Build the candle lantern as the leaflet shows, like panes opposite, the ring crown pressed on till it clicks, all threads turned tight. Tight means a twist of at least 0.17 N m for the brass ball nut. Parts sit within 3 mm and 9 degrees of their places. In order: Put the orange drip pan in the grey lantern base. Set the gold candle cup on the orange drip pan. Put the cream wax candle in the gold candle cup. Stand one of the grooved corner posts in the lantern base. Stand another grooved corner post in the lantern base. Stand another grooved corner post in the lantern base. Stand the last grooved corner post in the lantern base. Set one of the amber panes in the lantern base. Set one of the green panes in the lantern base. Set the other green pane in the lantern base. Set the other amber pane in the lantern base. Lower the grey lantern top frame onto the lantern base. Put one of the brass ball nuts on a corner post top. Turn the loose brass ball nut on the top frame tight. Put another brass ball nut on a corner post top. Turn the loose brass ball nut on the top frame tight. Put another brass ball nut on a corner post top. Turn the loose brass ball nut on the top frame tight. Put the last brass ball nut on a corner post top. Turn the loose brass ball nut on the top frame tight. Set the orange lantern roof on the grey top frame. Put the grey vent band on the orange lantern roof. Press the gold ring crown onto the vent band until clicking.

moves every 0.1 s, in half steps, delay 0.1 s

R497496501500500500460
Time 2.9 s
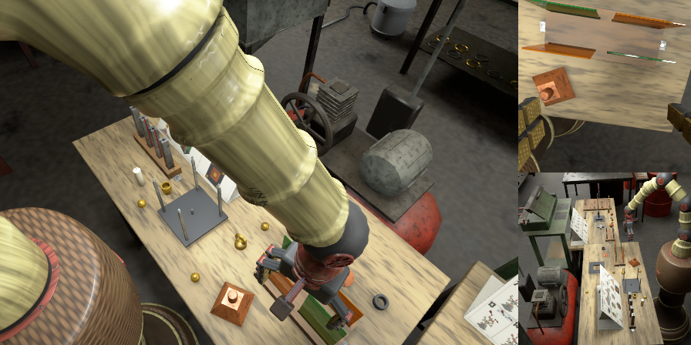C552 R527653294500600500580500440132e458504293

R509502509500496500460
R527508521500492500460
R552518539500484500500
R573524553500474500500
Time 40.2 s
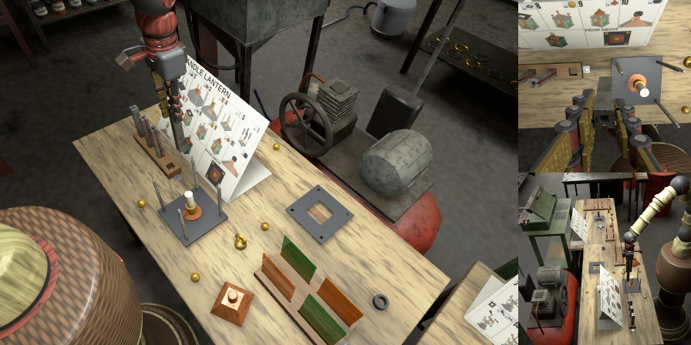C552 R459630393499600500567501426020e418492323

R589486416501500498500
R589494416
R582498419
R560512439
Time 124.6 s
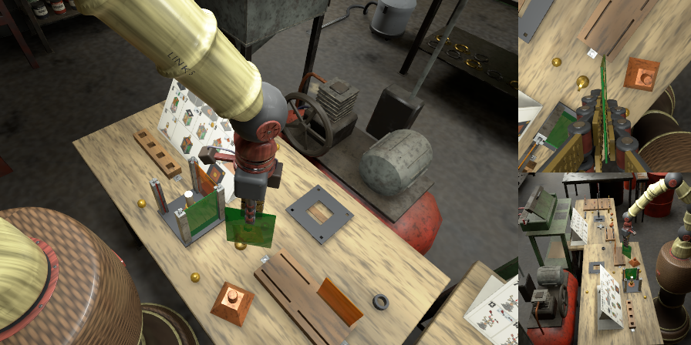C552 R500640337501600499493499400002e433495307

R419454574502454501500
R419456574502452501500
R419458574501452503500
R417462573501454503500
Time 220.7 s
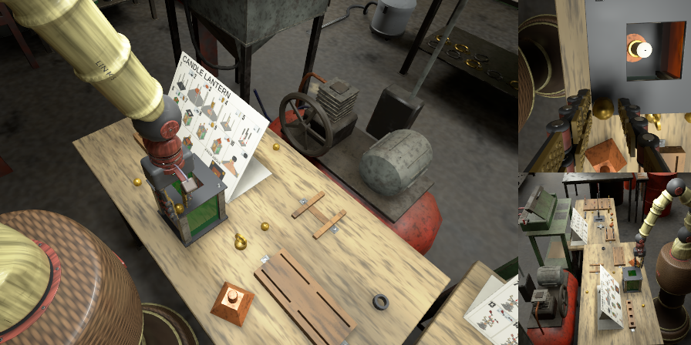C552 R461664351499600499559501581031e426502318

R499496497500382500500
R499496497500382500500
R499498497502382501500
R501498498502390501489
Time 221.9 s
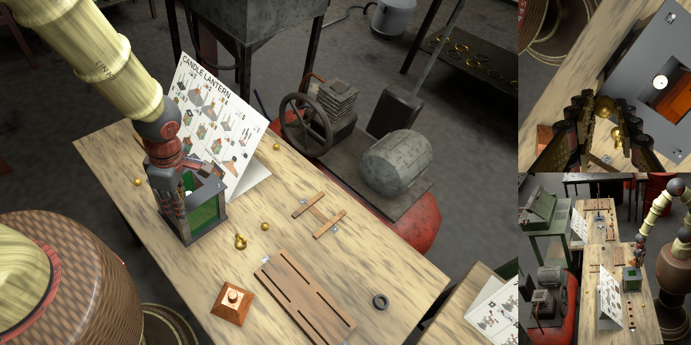C552 R461664350500600499537501593023e426502318

R500498500498618499500
R500498500500618500500
R499498502500618500500
R499498502501618498500
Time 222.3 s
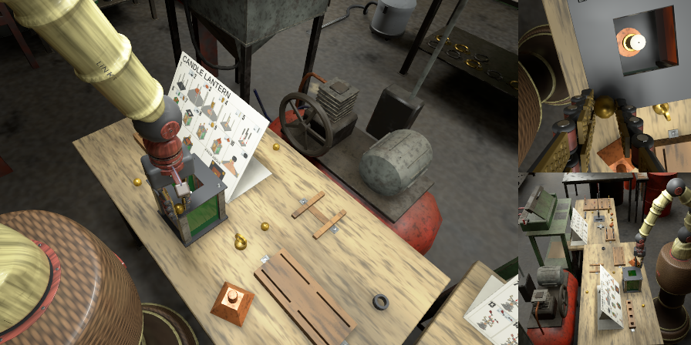C552 R461664350499600499594501535023e427502318

R499498502501618498500
R501498503501620498500
R501498503500620500500
R501498503501618498500
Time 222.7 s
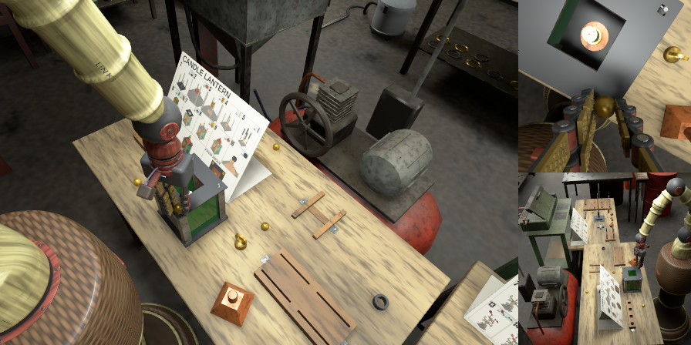C552 R460664350499600499589501455023e427502318

R502498501501618498500
R502498501501618498500
R502498501501618498500
R504498502501618498500
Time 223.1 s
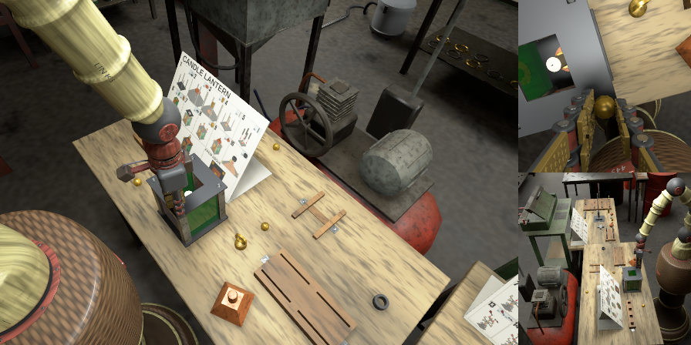C552 R460664350499600500527501404023e427501318

R504498502501620498500
R504498502500620500500
R503498499500618500500
R503498499499618497500
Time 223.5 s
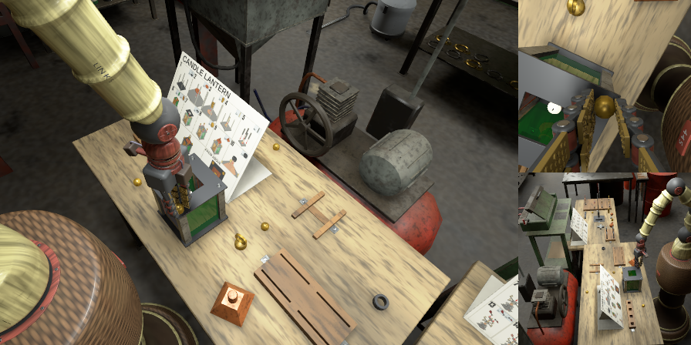C552 R460664350499600501447500415023e427501318

R503498499499618497500
R503498499501618498500
R503498499501620498500
R503498499500620500500
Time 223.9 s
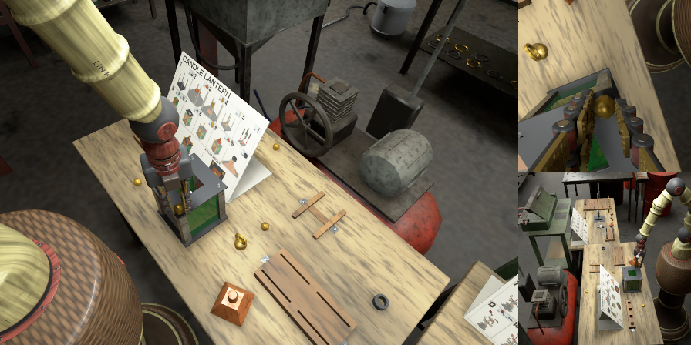C552 R460664351501600500402501481023e427501318

R503498499500618500500
R501498498501610498500
R501498498501572498500
R501498498500530500500
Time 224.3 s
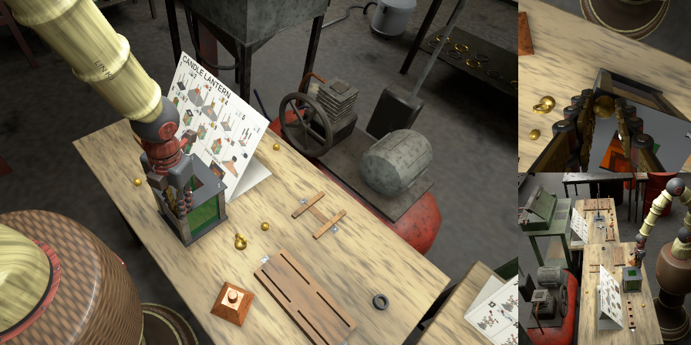C552 R460664351501600500414501550023e427501318

R501498498500506500500
hold
hold
hold
R501498498500496500510
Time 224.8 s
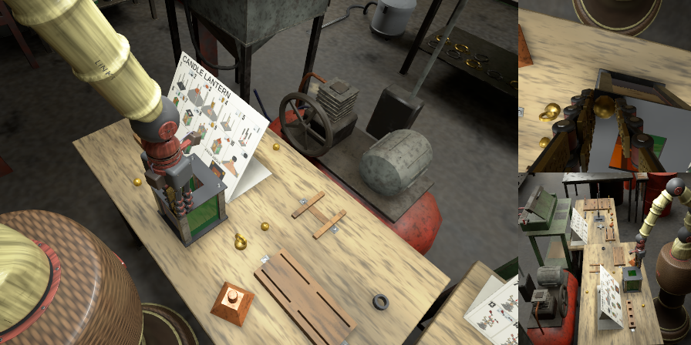C552 R460664351501600500415501553023e427501319

R501498498500486500508
R501498498500450500500
R501498498503410499500
R499498497502388501500
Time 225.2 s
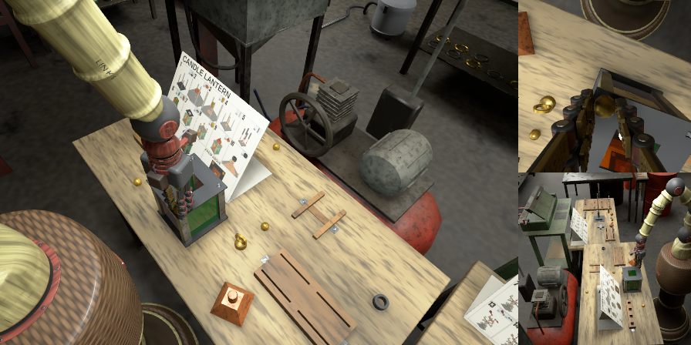C552 R461664351501600500403501523030e427501319

R498496495500384500500
R499496497500382500500
R499496497502382501500
R499498497502382501500
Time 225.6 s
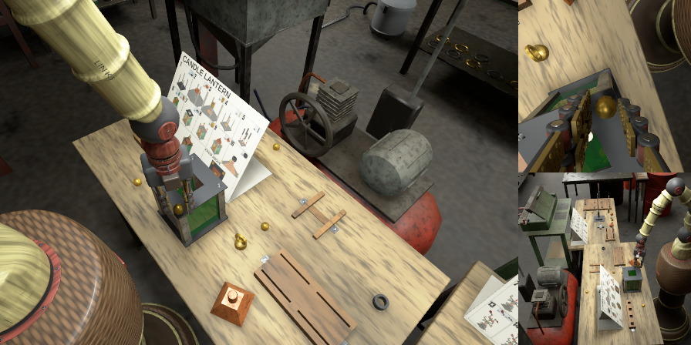C552 R461664351501600500417501444031e427501318

R499498497502382501500
R499498497500382500500
R501498498500384500500
R499498497500384500500
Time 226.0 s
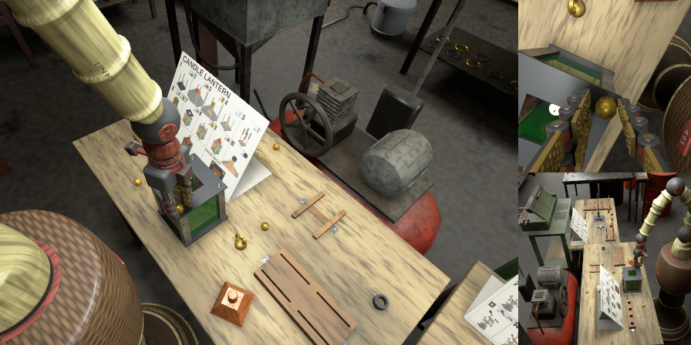C552 R461664351500600501484501401031e427501318

R499498497500382500500
R499496497502382501500
R499496497502382501500
R499498497500384500500
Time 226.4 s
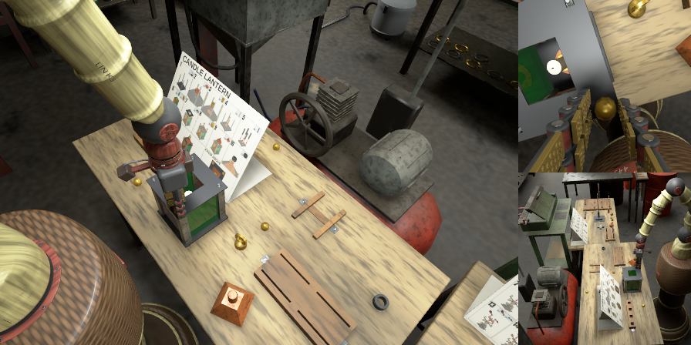C552 R461664351499600501562501421031e427501318

R499498497500384500500
R501498498500382500500
R501498498502382501500
R499498497502382501500
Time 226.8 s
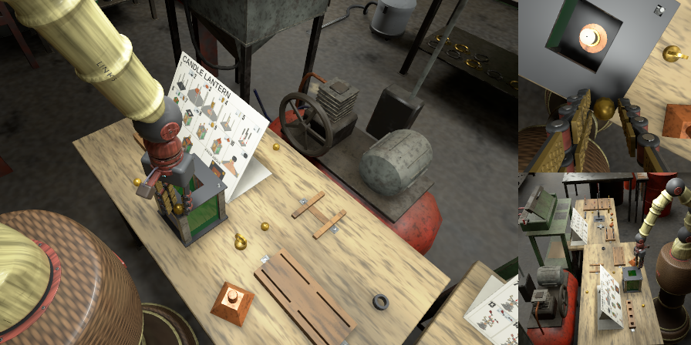C552 R461664351499600500600501492031e427502318

R499496497500384500500
R499496497501384498500
R499498497500382500500
R499498497500382500500
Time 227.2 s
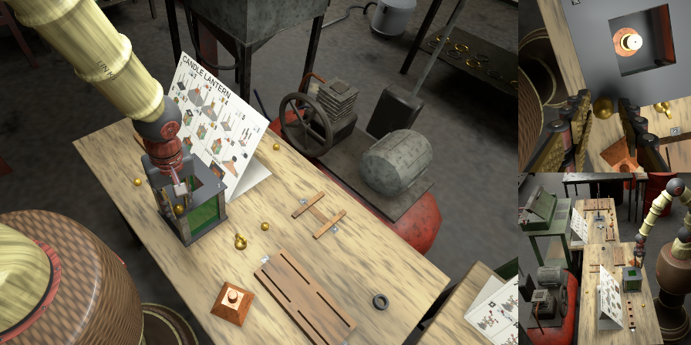C552 R460664350500600499574501567031e427502318

R500496500502382501500
R501496498502384501500
R499498497500384500500
R499498497500382500500
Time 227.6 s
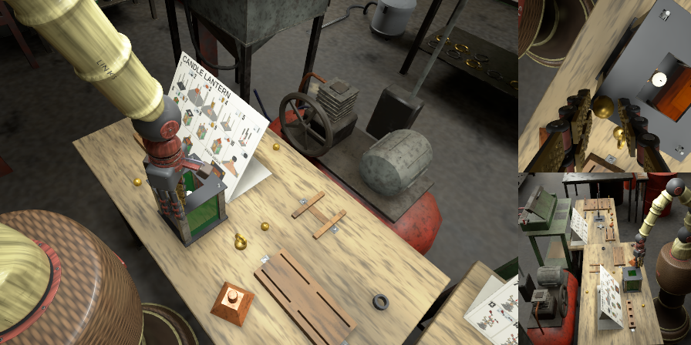C552 R461664351500600499502501600031e427502318

R499498497502390501489
R501498498502426501500
R499498497500472500500
R499496497500536500500
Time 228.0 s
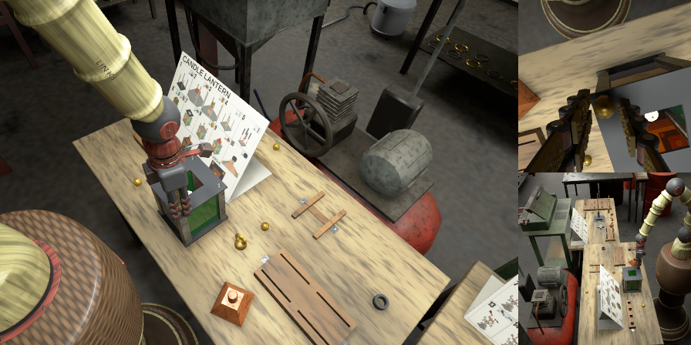C552 R461664351500600499451501587031e427501319

R499496497500586500500
R499498497500614500500
R498498499498618499494
R498498499498618499500
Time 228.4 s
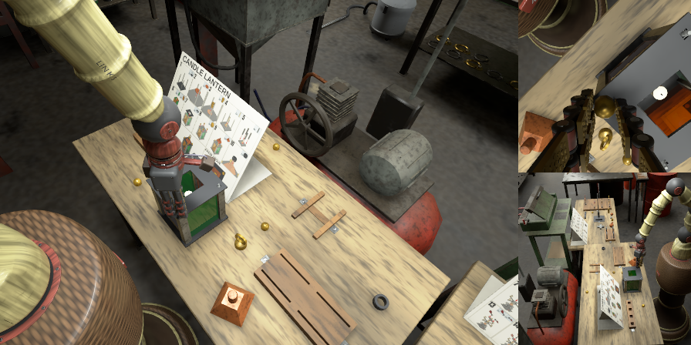C552 R461664350500600499517501598024e427501319

R500498500500618500500
R500498500500620500500
R500498500500620500500
R500498500498618499500
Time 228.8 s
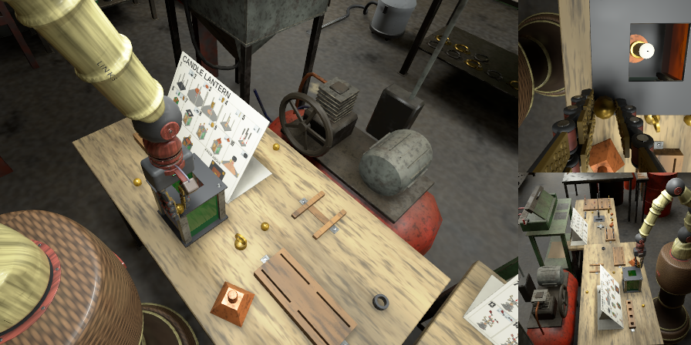C552 R461664350499600499584501553023e427502319

R500498500500618500500
R500498500500618500500
R500498500501620498500
R500498500501618498500
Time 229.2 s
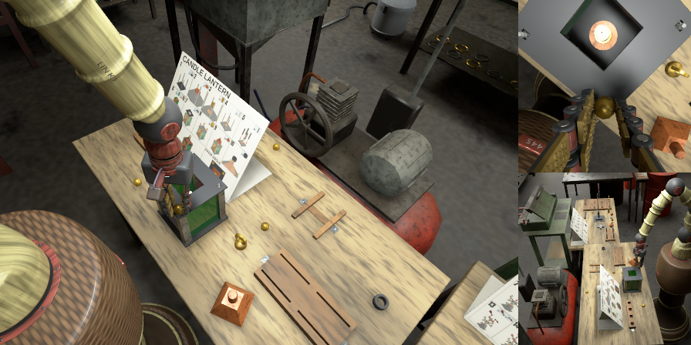C552 R460664350499600500597501474023e427502319

R500498500501618498500
R502498501500618500500
R502498501500620500500
R502498501500620500500
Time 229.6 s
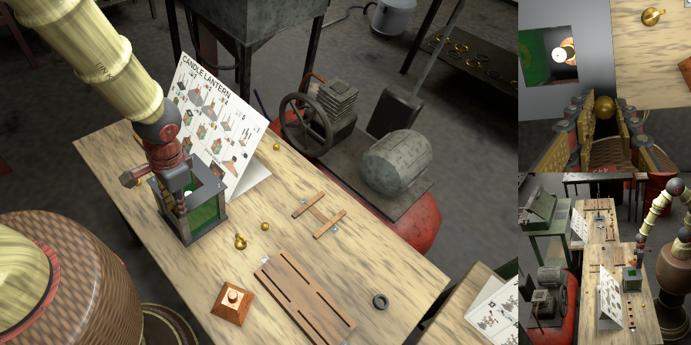C552 R460664350499600500546501411023e428501319

R502498501501618498500
R502498501501618498500
R502498501499618497500
R502498501501618498500
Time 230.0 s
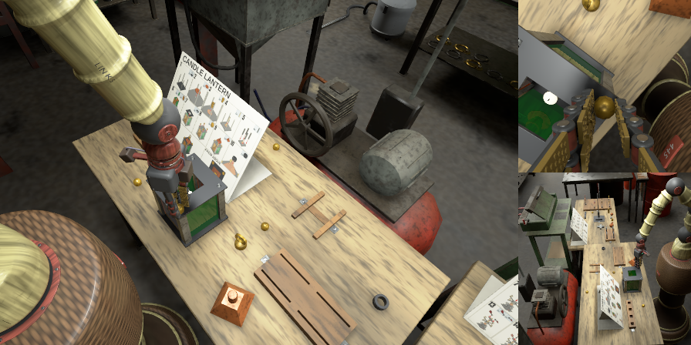C552 R460664350500600500466500406023e427501319

R502498501501618498500
R502498501501620498500
R503498499501620498500
R503498499501618498500
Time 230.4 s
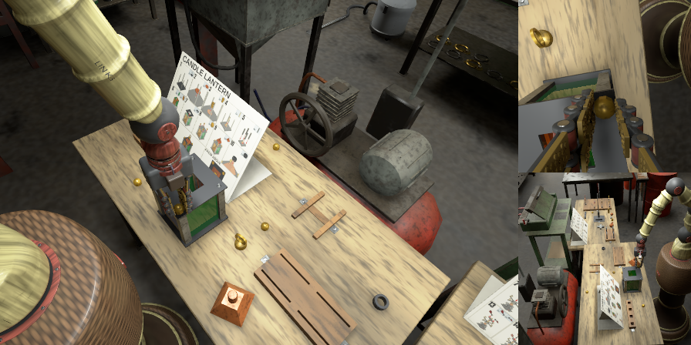C552 R460664350500600500408500462023e427501319

R503498499501618498500
R503498499501618498500
R503498499501612498500
R503498499500574500500
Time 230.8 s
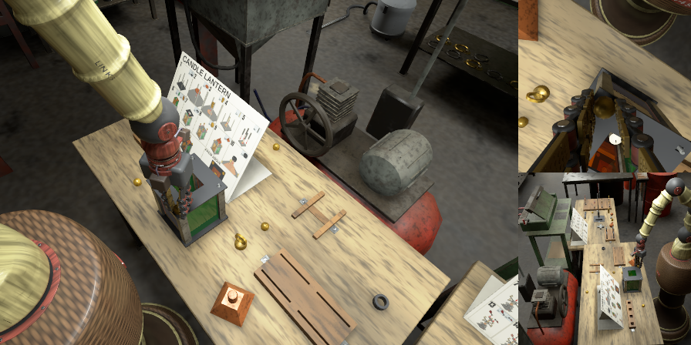C552 R460664350500600500409500541023e427501319

hold
hold
R503498499501500498500
hold
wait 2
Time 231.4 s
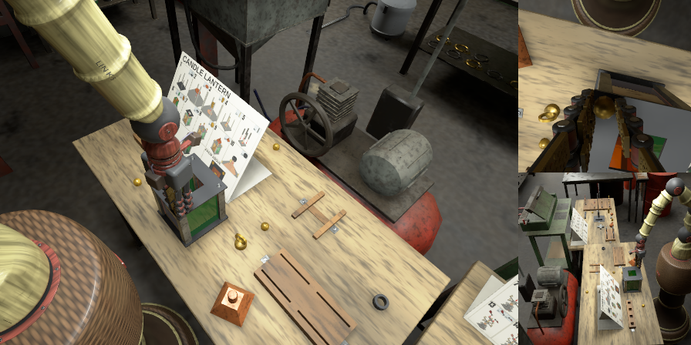C552 R460664350500600500415500553023e427501319

R501498498500500500500
hold
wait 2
R501498498501496498510
R501498498501486498508
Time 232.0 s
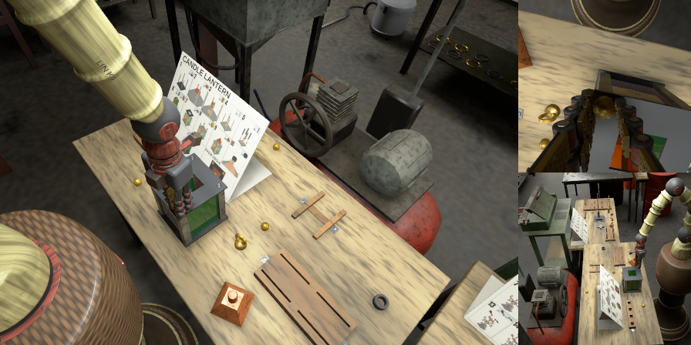C552 R460664350500600500415500553023e427501319

R503498499501448498500
R503498499500410500500
R503498499501390498500
R499498497500386500500
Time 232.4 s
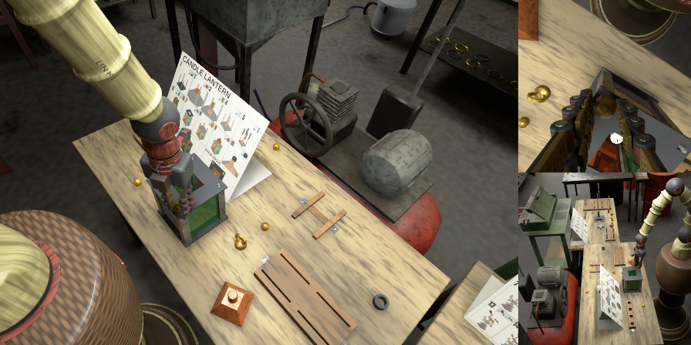C552 R461664351501600500400501504031e427501319

R497496496500384500500
R499496497502384501500
R499496497502386501500
R499498497502386501500
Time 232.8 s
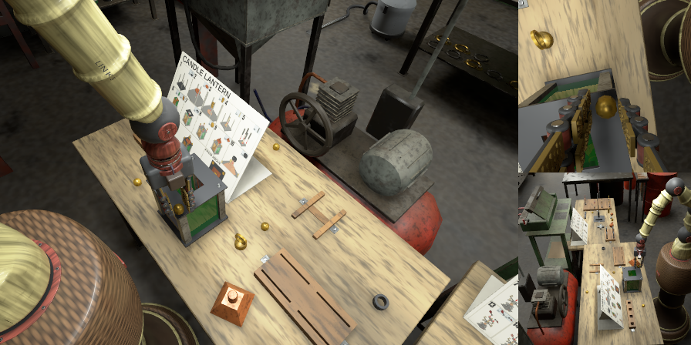C552 R461664351500600501428501431031e427501319

R499498497500386500500
R499498497500386500500
R501496498500386500500
R499496497502384501500
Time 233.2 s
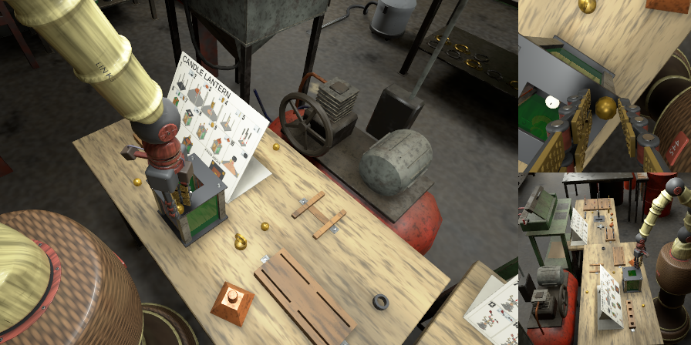C552 R461664351500600501500501400031e427501319

R499498497502384501500
R499498497500386500500
R501498498500386500500
R499498497500386500500
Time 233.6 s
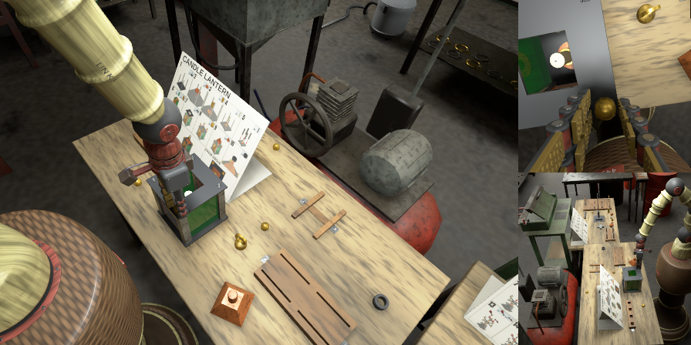C552 R461664351499600500572501430031e427501319

R499498497502386501500
R499496497502384501500
R501496498500384500500
R499498497500386500500
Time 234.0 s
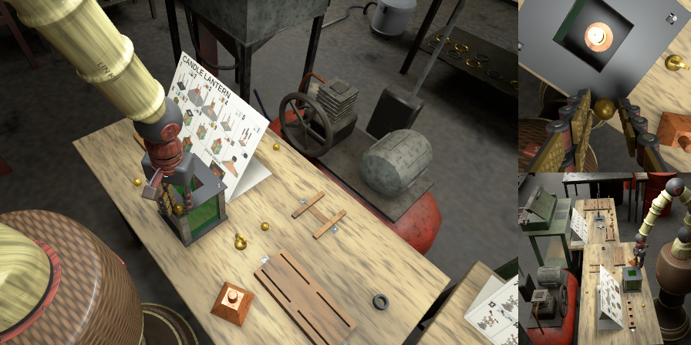C552 R461664351499600500600501504031e427502319

R499498497500386500500
R499498497502386501500
R499498497502386501500
R499498497502386501500
